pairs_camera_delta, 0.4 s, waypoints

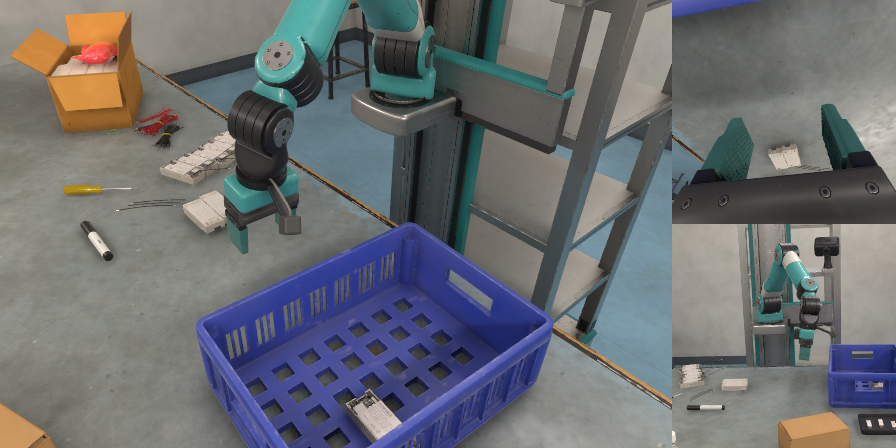R -112 10 809, -9 75 66, -79 36 -50, 69. Camera 1394, -1 -81 -59

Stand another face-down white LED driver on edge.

position x=-85 y=-52 z=+116 rotation rx=+11.2 ry=-5.6 rz=+6.0 grip=+3
